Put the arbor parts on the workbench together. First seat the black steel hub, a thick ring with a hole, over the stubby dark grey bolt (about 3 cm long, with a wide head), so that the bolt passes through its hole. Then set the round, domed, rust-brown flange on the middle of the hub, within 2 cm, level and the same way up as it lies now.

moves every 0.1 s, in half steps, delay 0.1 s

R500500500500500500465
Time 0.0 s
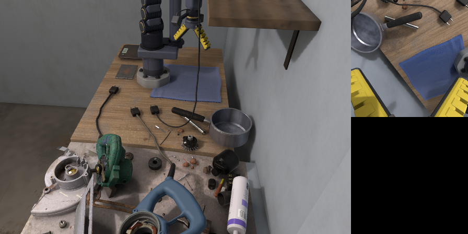C540 R516598466500600495425503566088e496519503

R485512489496498501500
R462530470487494501500
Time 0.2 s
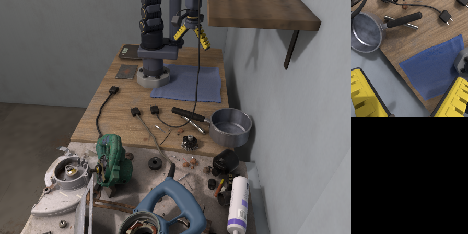C540 R515598465500600494425503565080e496519503

R445546450479488503500
R436558437476486506500
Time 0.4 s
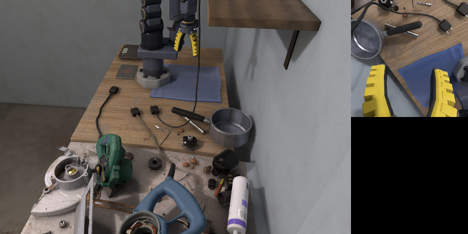C540 R512601463499600491423506564055e495521502

R437568430474482507500
R443572425471478507500
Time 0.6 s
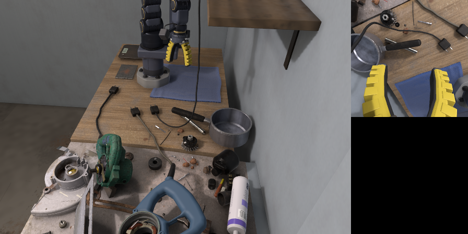C540 R503609454498598479419510557055e493524498

R452576425473476508500
R462578424473472508500
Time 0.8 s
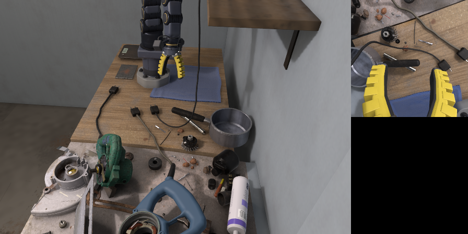C540 R497617446498595469414514549055e491529492

R473582422474468510500
R480582421475464509500
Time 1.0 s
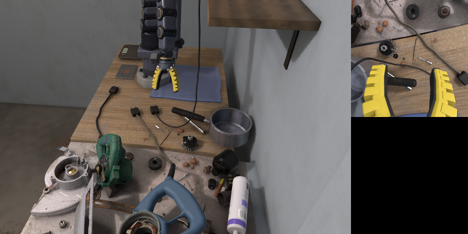C540 R493626437499592460409515538055e491536484

R486584421478460509500
R487584423480456510500
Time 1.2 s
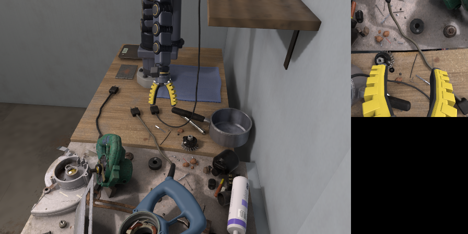C540 R491635429502588453404514523055e491544476

R486584424482454510500
R481586428488452511500e456592427
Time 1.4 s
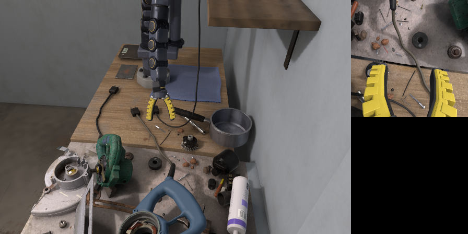C540 R490644420507585447401511505055e491554467

R479580428488454511500e442586432
R476572431488456511500
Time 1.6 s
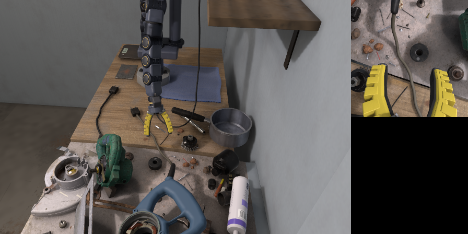C540 R489651414512583446401509492055e486564459

R479556441491464511500
R483540457494474508500
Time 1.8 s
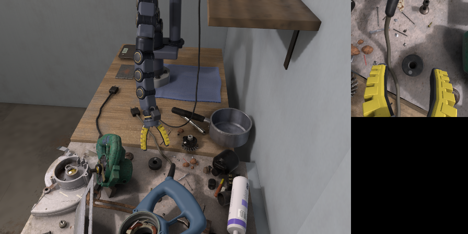C540 R485661405519582445404503472055e479573453

R487524474496486504500
hold
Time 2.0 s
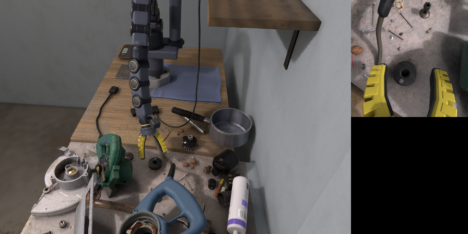C540 R484664401521581446407500464055e475578449

hold
R501502501
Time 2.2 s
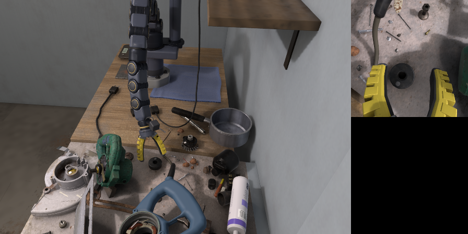C540 R483665401522581445407500463055e474580448

R504516504500504500500
R507530507500506500500
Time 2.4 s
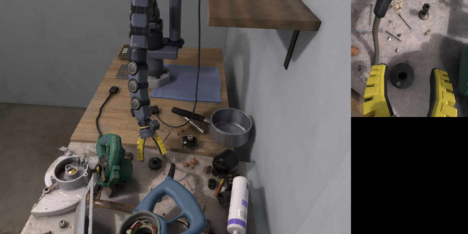C540 R484665401521581445407500464055e474580448

R507538507500506500500
R504538504
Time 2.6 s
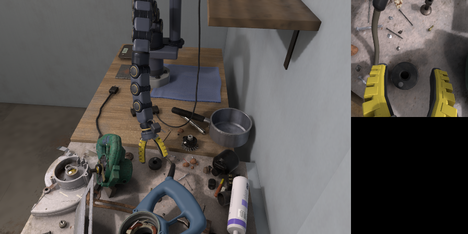C540 R485669402520581445406500466055e476583448

R501532501
R500524500
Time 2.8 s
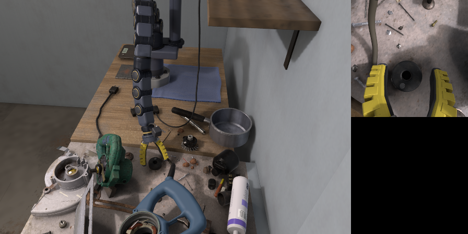C540 R485673402520581444406500467055e477586448

R500514500
hold
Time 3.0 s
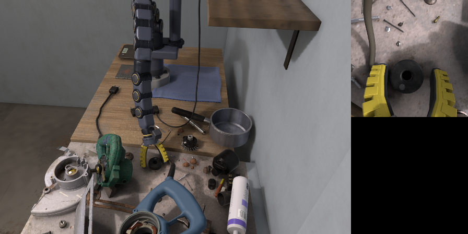C540 R485676402520581445406500467055e477589448

hold
hold
hold
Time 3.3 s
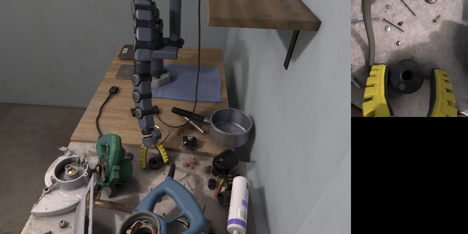C540 R485676402520581444406500467055e477590447

hold
R500500500500500500460
R500500500500500500460
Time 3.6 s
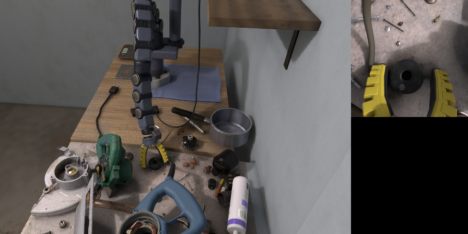C540 R485676402520581444406500467055e477590447

R500500500500500500460
R500500500500502500490
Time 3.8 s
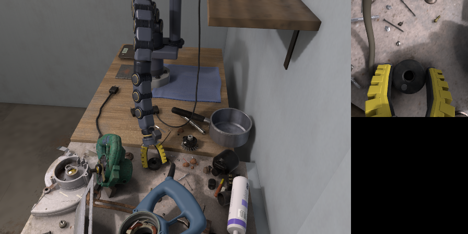C540 R485676402520581444406500467044e477590447

R500490497500500500490
R502474493503494500490
